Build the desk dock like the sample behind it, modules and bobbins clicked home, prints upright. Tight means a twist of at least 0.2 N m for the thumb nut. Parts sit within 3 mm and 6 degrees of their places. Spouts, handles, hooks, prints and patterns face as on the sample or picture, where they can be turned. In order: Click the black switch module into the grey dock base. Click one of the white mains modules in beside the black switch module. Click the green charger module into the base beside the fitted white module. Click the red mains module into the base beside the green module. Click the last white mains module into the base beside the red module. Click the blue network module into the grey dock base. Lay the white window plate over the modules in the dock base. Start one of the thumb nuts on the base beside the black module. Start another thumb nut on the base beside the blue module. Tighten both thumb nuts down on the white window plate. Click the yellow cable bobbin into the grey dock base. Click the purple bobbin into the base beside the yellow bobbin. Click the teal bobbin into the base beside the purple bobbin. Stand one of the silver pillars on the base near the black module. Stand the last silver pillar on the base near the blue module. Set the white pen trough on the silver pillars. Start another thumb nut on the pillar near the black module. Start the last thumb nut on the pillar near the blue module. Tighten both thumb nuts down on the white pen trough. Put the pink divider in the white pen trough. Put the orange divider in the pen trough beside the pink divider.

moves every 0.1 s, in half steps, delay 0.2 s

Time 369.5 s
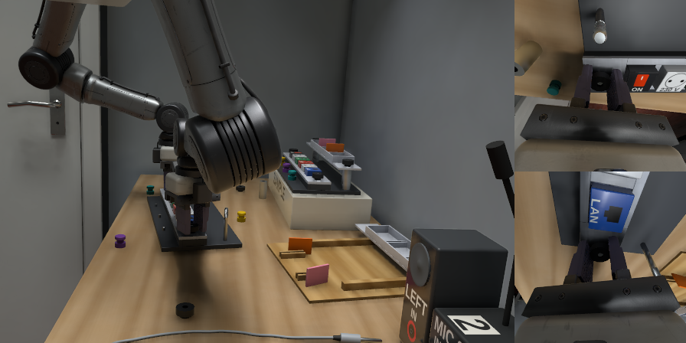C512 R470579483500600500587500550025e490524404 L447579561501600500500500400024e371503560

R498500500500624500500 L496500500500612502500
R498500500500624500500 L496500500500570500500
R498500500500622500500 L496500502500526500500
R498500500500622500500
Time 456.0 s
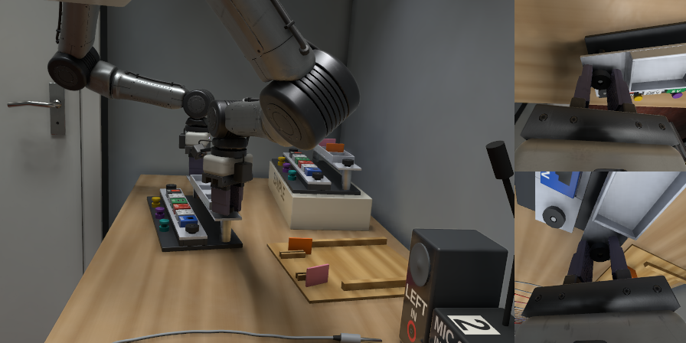C512 R487570488500600500560500580026e516508413 L463570566500600500498500400024e383504568

R502502500500618500500e445538482 L500502498500572500500
R502502500500612500500e453530488
R502502500500586500500 L498502498500504500500
R502502500500558500500
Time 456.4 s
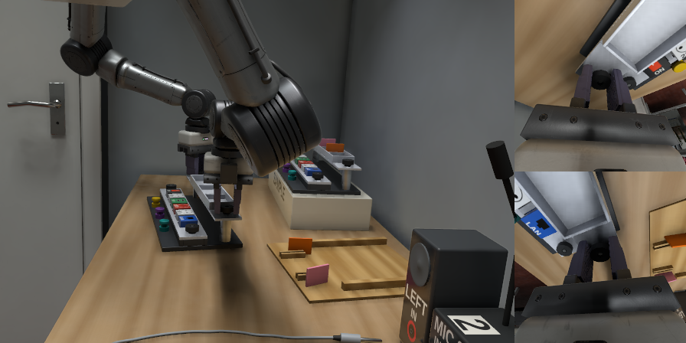C512 R487570488500600500600500497026e505517408 L463570566501600500429500430024e387495579

R502502500500542500500
R502502500500538500500
R502502500500538500500
R502502500500544500500
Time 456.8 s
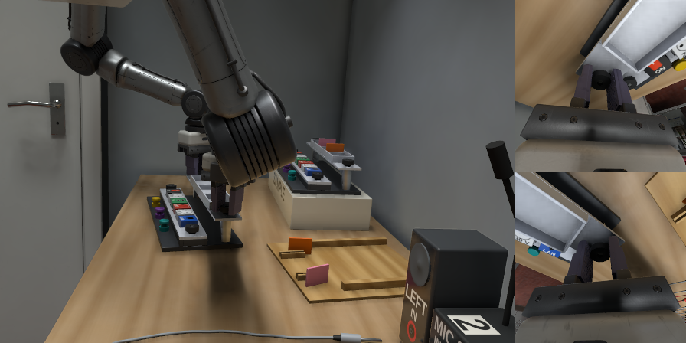C512 R487570488500600500591500459026e497521407 L463570566501600500428500430024e387495580

R502502500500570500500e460516497
R502502500500600500500
R502502500500614500500
R502502500500618498500
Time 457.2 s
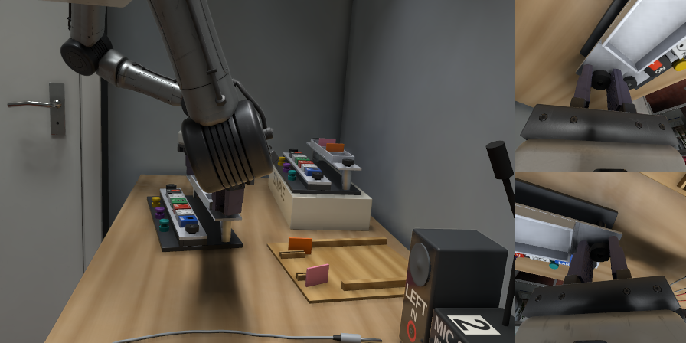C512 R487570488500600500563500422026e491524406 L463570566501600500428500430024e387495580

R502502500500618498500e419518510
R500502500500616498500
R500502500500616500500
R500502500500618500500
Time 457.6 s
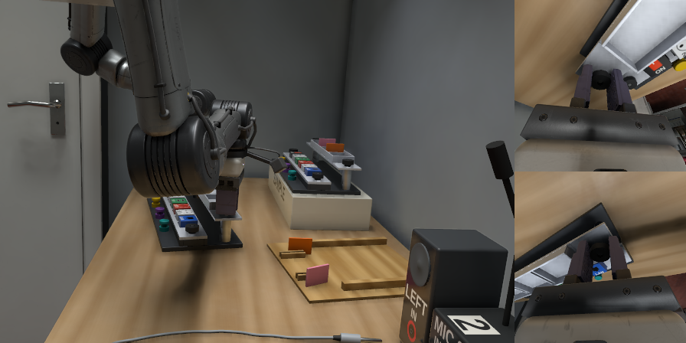C512 R487570488500600500483500402026e474528407 L463570566501600500428501430024e387495580

R500502500500618500500
R500502500500608500500
R500502500500568500500
R500502500500528500500
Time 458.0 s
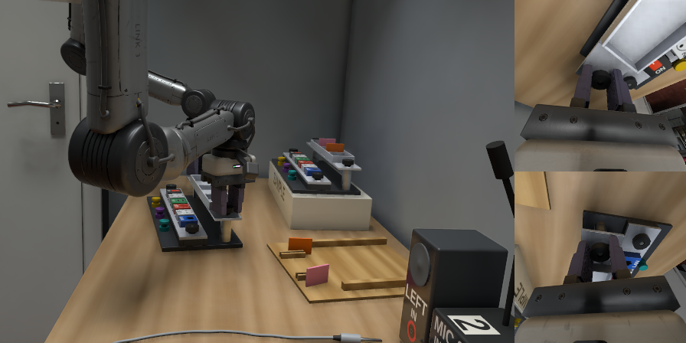C512 R487570488500600500414500448026e455529413 L463570566501600500428501430024e387495580

hold
hold
R500500498
hold
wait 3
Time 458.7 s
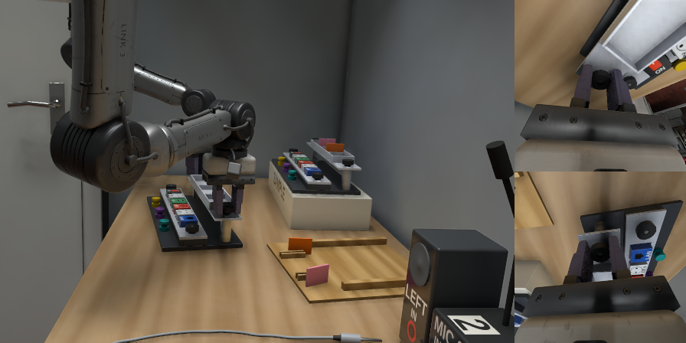C512 R487570488500600500405500467026e447529416 L463570566501600500428500430024e387495580

hold
hold
hold
R500500498500500500510 L498502498500500502510
R500500498500500500509
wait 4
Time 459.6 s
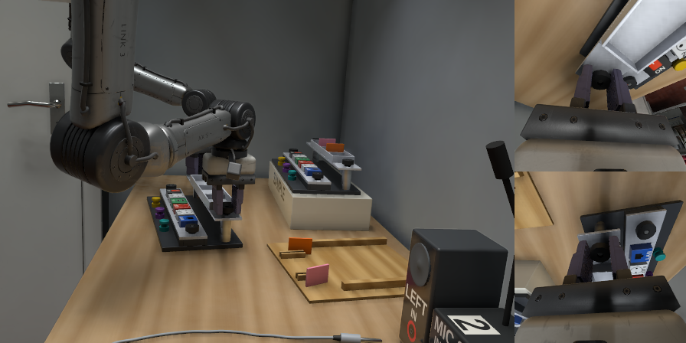C512 R487570487500600500405500467027e447529416 L463570566500600500428500430024e387495579

hold
R500500502500468500500 L502498500500470500500
R500502502500420500500 L502500500500422500500
R502502500500388500500e585506465 L502500498500392500500
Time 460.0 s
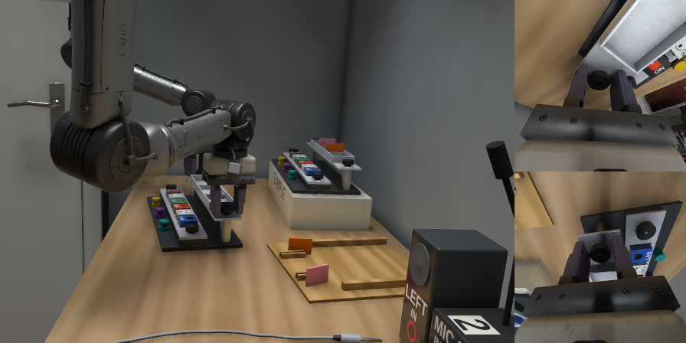C512 R487570487500600500405500467035e447529416 L462570566500600500428500430034e387495579

R502500498500380500500 L500500498500384500500
R502500498500380500500 L500500500502382500500e482552428
R500500502500380500500 L500502500502382500500
R500500500500378500500e592486483 L500502498500382500500
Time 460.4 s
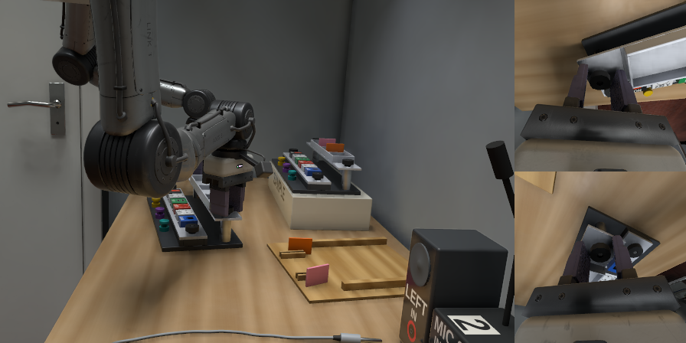C512 R487570487500600500450500413035e463530410 L463570566500600499490499401034e384502571

R500500500500378502500 L500500500500382500500
R502500500500380502500 L500500500500382500500
R500500500500380502500 L500500500502382500500
R500500500500378500500e584468505 L500500500502382500500
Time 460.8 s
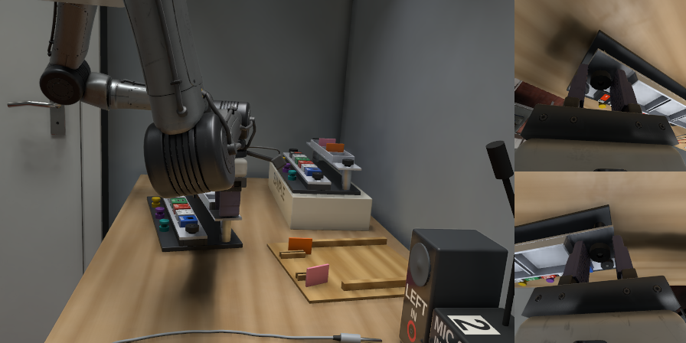C512 R487570488501600500537500407035e482527406 L463570566500600500570500428034e382514553

R500500500500380500500 L502500500500384500500
R502500500500380500500 L502500500500384500500
R500500500500378502500 L500502500500382500500
R500500500500378502500 L500500500500382500500
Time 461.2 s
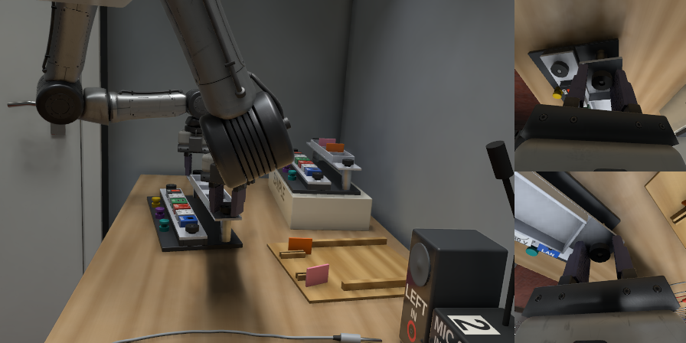C512 R487571488501600500596499471035e499520407 L463570566500600500600500507034e388523533

R500498500500380500500 L502500500500384500500
R500498502500380500500 L502500500502384502500e570512421
R500500502500380500500 L500500500502384502466
R500500502500378500500 L500500500502412500500
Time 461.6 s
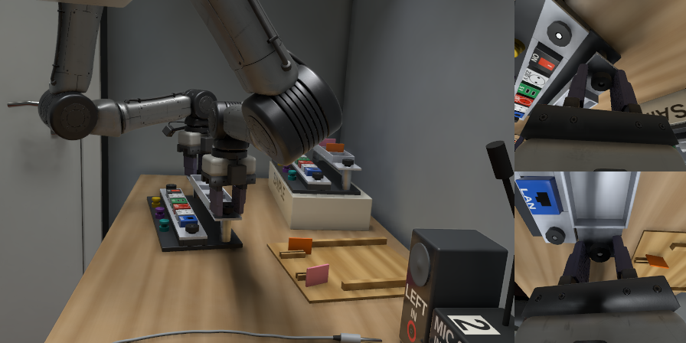C512 R487571487500600500582500557035e512512411 L463570566501600499558500581034e400529513

R500498500500378500500 L502500500500458500500
R500498500498378502500
R498500502498380502500e539444543
R500500498500378500500
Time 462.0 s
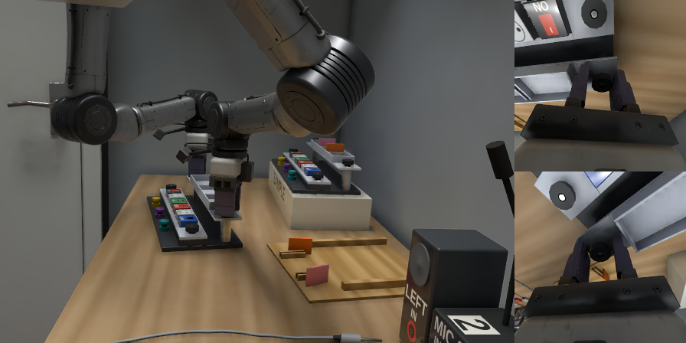C512 R487571487501600500518500598035e523502417 L463571565500600500501500600032e412529501

R500500500500380500500
R500500500500378500500
R502500500500378500500
R500498498500380502500
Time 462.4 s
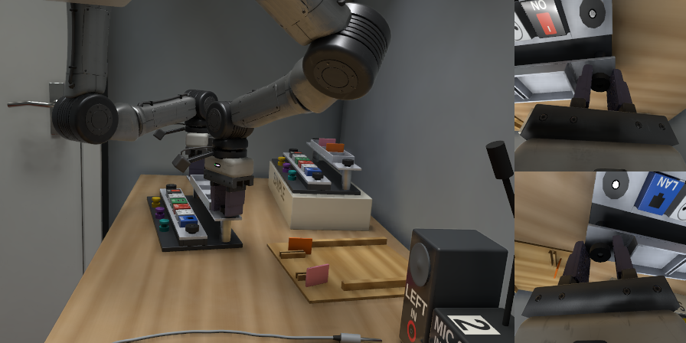C512 R487571488500600500427500568035e530491427 L463571566500600500500500600024e412529502

R500498500500380502465
R500500500500410500500
R502500500500458500500
hold
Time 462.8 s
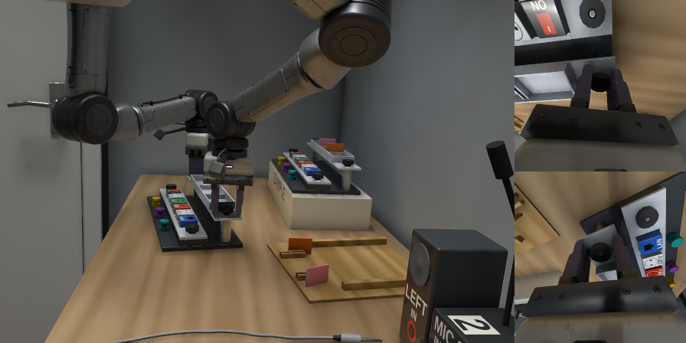C512 R487570488500600500400500496035e533479437 L463571566500600500500500600024e412529502

R502500500500500500500
hold
hold
R502500500500550500500 L502498498500550500500e459502533
R502500500500600500500 L502498498500600500500
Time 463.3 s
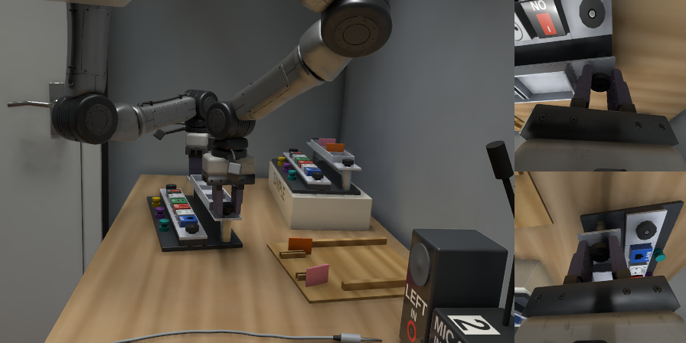C512 R487570488500600500406500467026e533477439 L463571566500600500501500600024e412529502

R500500500500622500500 L500498498500620500500
R500500500500624500500 L500498498500620500500e425486584
R500500500500624500500 L500498498500622500500
R500500500500622500500 L500498496500622500500
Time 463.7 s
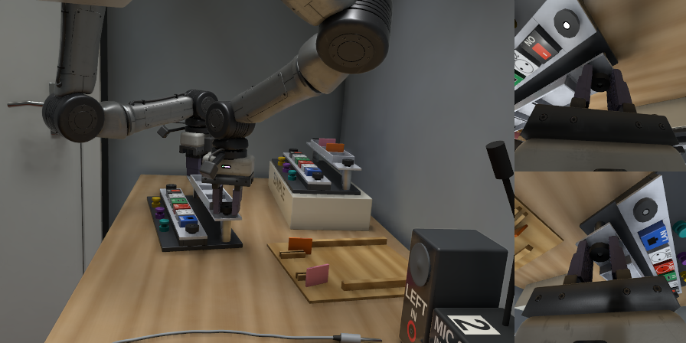C512 R487571488500600500403500523026e532484432 L463571566500600500554500584024e401529512

R500500500500620500500 L500498496500622500500
R500500500500620500500 L500498496500620500500e454460601
R500500500500622500500 L498498496500622500500
R500500500500622500500 L498498496500622500500
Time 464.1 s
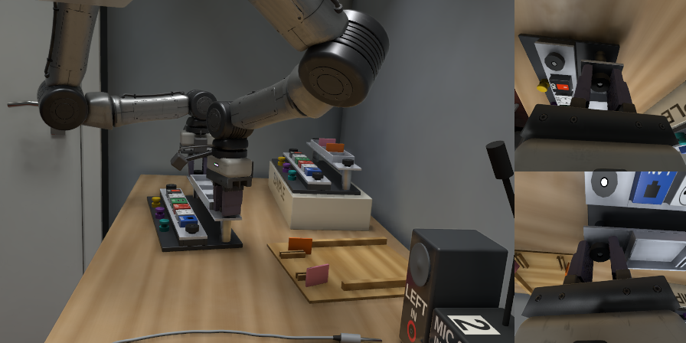C512 R487571488500600500458500591026e527496422 L463571566500600500599500511024e389524532

R500500500500622500500 L498498496500622500500
R500500500500622500500 L496498496500620500500
R500500502500622500500 L496498496500622500500
R500500502500620500500 L496498498500622502500
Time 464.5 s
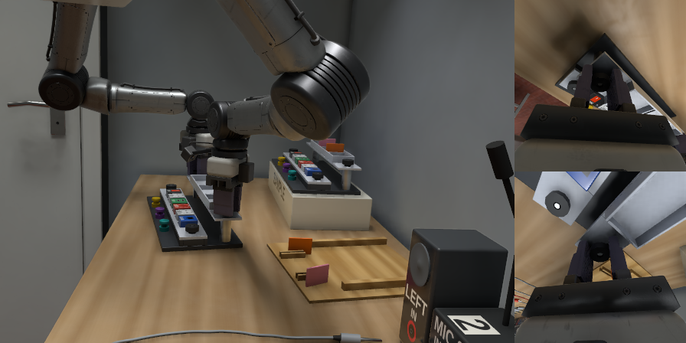C512 R487571488500600500545500590026e518506414 L463571566500600501572500430024e383514553

R500500502500622500500e445540480 L496498498500622502500
R500500502500622500500 L496498498500620502500
R500500502500620500500 L496498500500620502500
R500500502500620500500 L496498500500614502500
